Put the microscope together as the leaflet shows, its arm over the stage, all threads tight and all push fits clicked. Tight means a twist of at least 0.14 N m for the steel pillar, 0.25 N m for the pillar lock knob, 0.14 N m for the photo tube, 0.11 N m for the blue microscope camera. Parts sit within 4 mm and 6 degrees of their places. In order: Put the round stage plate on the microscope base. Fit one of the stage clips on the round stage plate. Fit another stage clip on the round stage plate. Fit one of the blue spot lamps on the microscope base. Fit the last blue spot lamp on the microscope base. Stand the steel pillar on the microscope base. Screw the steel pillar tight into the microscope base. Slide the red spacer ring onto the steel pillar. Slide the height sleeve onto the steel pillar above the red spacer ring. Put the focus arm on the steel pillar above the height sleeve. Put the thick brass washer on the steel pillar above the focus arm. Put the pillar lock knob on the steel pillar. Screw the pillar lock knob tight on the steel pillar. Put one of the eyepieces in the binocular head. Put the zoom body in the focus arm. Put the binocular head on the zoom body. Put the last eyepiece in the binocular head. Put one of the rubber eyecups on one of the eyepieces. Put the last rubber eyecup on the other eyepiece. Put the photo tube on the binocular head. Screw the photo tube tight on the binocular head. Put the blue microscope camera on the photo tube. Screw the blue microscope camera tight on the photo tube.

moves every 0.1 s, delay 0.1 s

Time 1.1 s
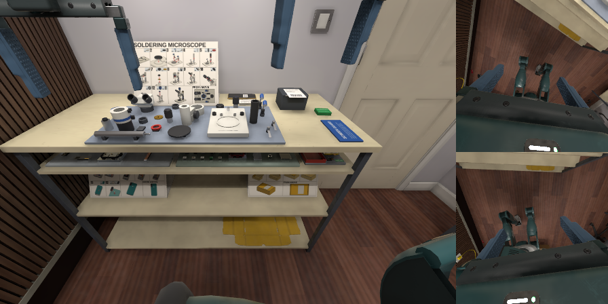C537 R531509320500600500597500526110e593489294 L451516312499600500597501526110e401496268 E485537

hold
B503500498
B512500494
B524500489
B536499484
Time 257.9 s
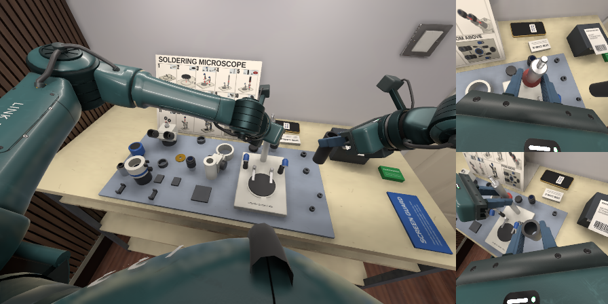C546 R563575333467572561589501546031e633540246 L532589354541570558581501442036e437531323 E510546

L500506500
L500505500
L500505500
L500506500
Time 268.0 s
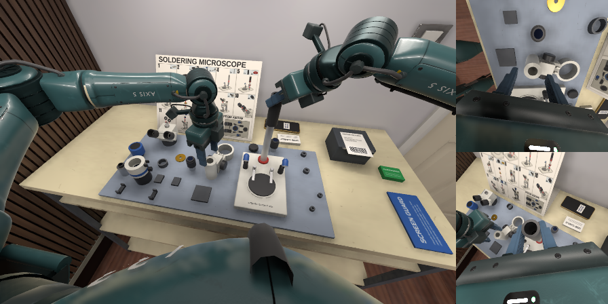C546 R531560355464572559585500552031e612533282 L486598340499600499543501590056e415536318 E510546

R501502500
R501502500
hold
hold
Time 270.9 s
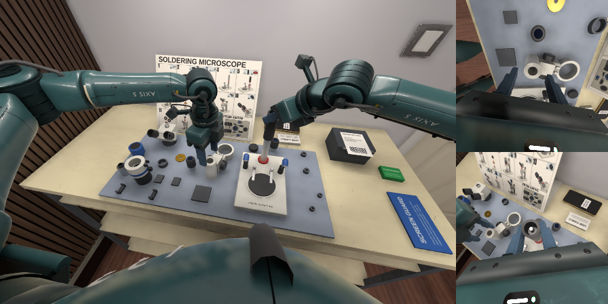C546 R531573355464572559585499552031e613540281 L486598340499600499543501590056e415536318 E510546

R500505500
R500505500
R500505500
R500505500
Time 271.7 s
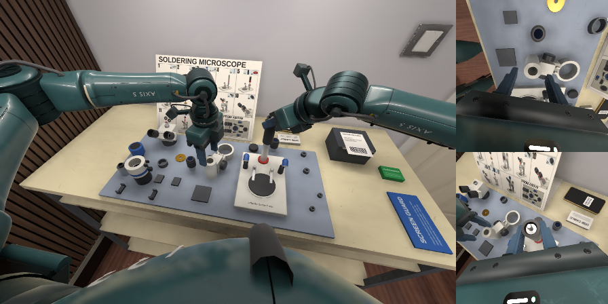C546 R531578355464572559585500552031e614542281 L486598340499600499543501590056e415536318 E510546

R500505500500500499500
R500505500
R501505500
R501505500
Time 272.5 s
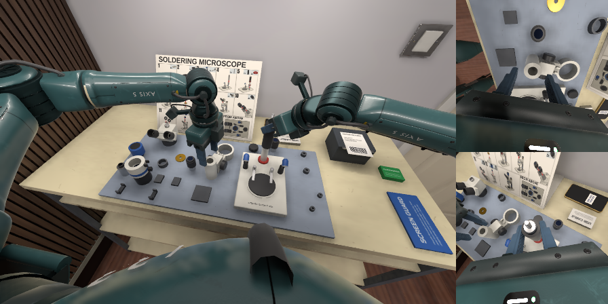C546 R531582355464572559585500552031e613544281 L486598340499600499543501590056e415536318 E510546

R501506500
R501505500
R501505500
R501505500
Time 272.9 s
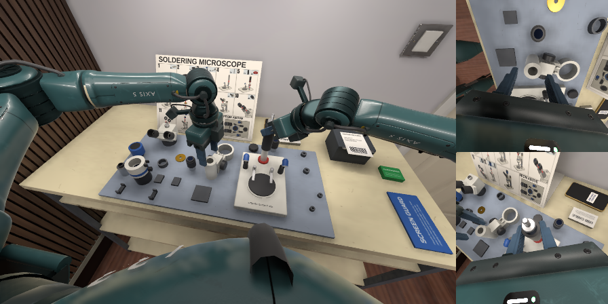C546 R531584355464572559585500552031e613545280 L486598340500600499543501590056e415536318 E510546

R501505500
R501505500
R501506500
R501506500
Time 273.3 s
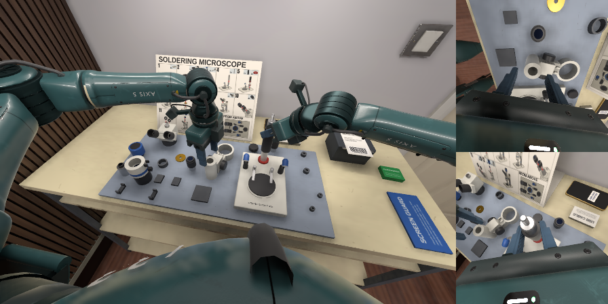C546 R531586355464572559585500552031e613546280 L486598340500600499543501590056e415536318 E510546

R501505500
R501505500
R501505500
R501505501
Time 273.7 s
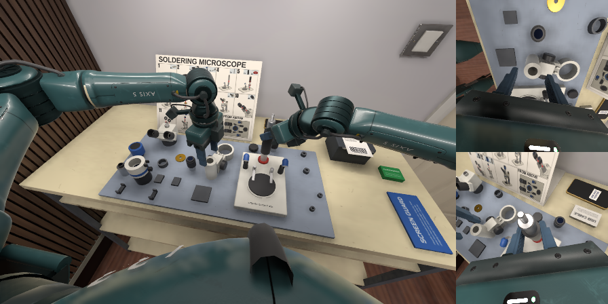C546 R531589355464572559585499552031e613548280 L486598340500600499543501590056e415536318 E510546

R501505500
R501505500
R501506500500500500500
R501506500
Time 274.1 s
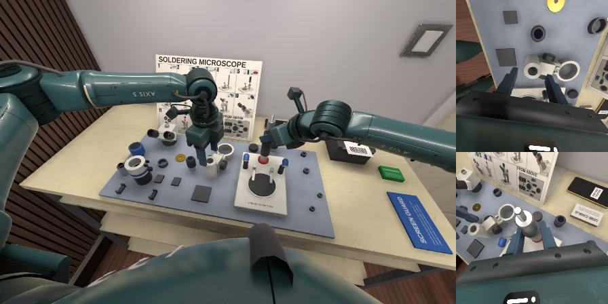C546 R531591355464572559585500552031e613549280 L486598340500600499543501590056e415536318 E510546

R501505500
R501505500
R501505500
R501505500
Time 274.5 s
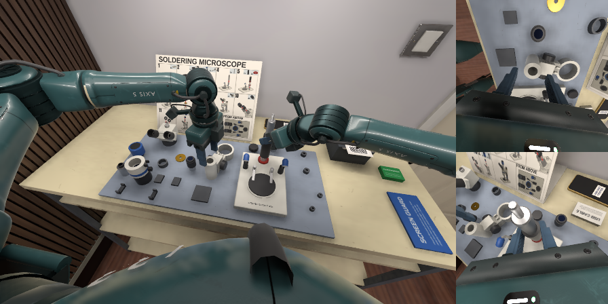C546 R531593355464572559585500553031e613550280 L486598340500600499543501590056e415536318 E510546

R501505500
R501506500
R501506500
R501505500
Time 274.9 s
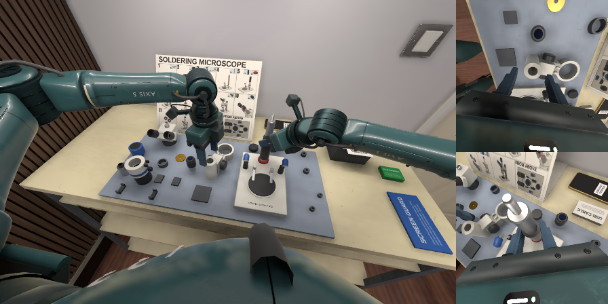C546 R531596355464572559585500552031e613551280 L486598340500600499543501590056e415536318 E510546

R501505500
R501505500
R501505500
R501505500
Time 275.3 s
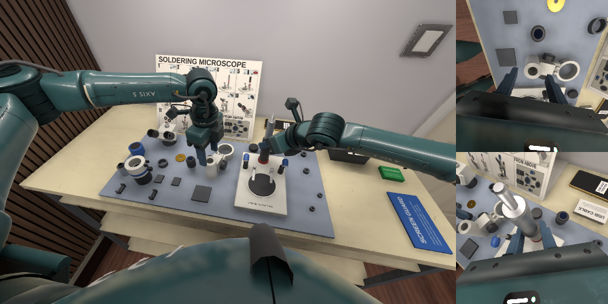C546 R531598355464572559585500552031e613552280 L486598340500600499543501590056e415536318 E510546

R501504500
R500500500500500500500
hold
hold
hold
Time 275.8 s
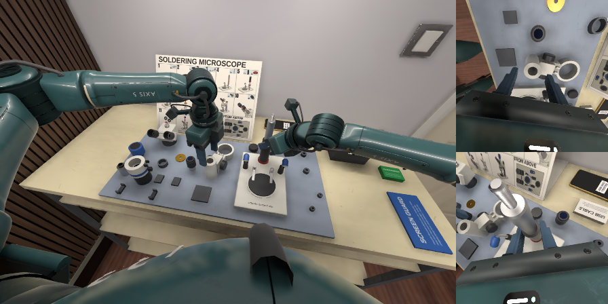C546 R531598355464572559585500552031e613552280 L486598340499600499543501590056e415536318 E510546

hold
R500500500500500500516
hold
hold
hold
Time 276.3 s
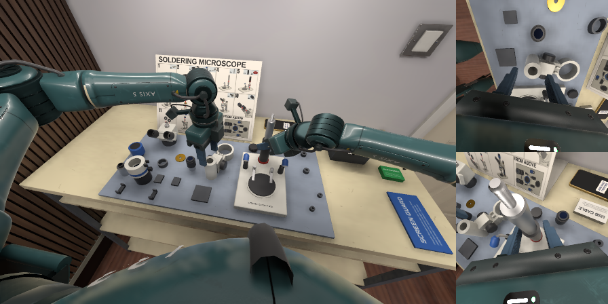C546 R531598355464572559585500552047e613552280 L486598340499600499543501590056e415536318 E510546

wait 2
R502496498 L500501500
R504492495
R506487492 L500503500
R507483488 L500504500
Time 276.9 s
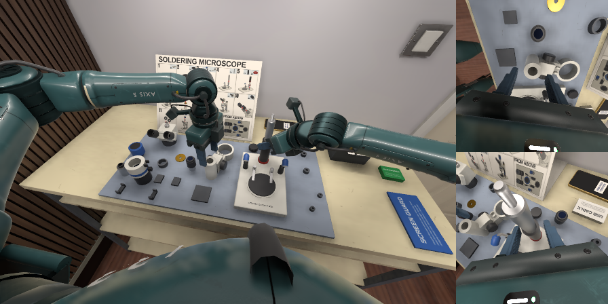C546 R532596354464572559585500552047e614552279 L486598340499600499543501590056e415537318 E510546

R510479485 L500504500
R513478483 L500504500
R517481481500499500500 L501506500
R521487479500498500500 L501506500
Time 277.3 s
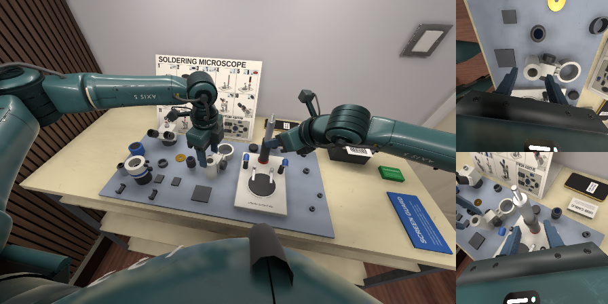C546 R536588348464572559585500552047e619547274 L486600340500600499543501590056e415537318 E510546

R526493478500498500500 L501506500
R530497478500498500500 L500506501
R532499478500497501500 L500506501
R532500478500497501500 L500506501
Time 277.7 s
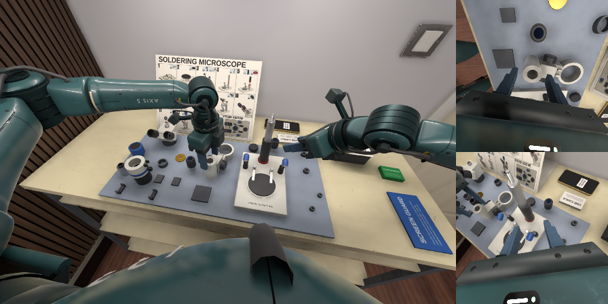C546 R547584338462572559584500555047e628544260 L487602340499600499543501590056e416539318 E510546

R531500477500498500500 L500506500
R530501477500498500500 L499506500
R528501479500497500500 L499505500
R522500485e505491471 L499505501
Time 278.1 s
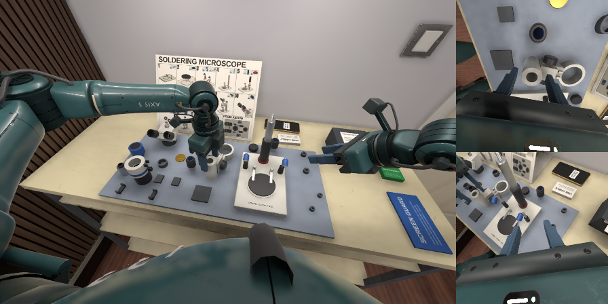C546 R561584328459571557582500558047e634543241 L487605340500600499543501590056e416540318 E510546

R511500492e502490485 L500504501e500500501
R503500498 Le500501500
hold
hold
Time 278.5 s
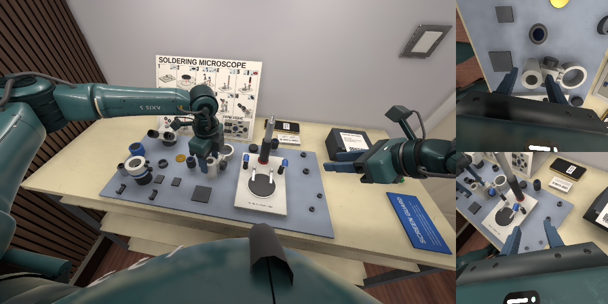C546 R567584324458571557581500559047e635540233 L486607341499600499543501590056e416541318 E510546

L500501499
L501503498500499500460
L501503498500499500460
L501501499500500500460
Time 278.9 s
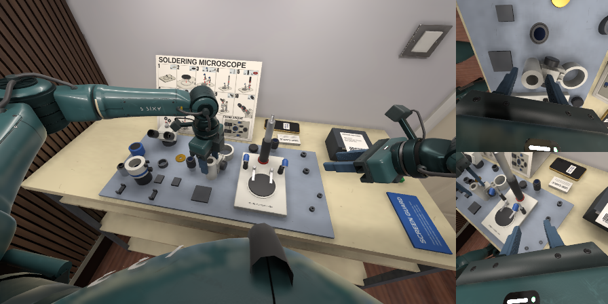C546 R567584324458571557581500559047e635540233 L487608340499600499543501591052e416541318 E510546

L500500500500500500460
L500500500500500500460
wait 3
L500494500500499500500
L500488500500498500500
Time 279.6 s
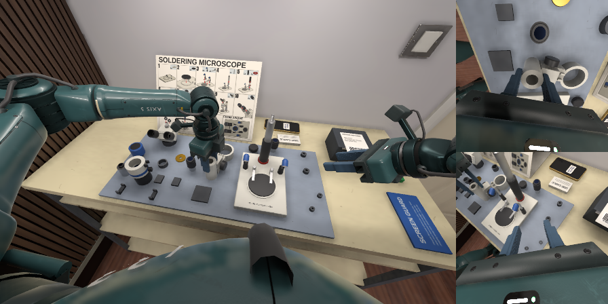C546 R567584324458571556581500559047e635540233 L487608340499600500543501590040e416541318 E510546

L501480501501497500500
L501473501501495500500
L502467501501494500500
L501465501501493500500
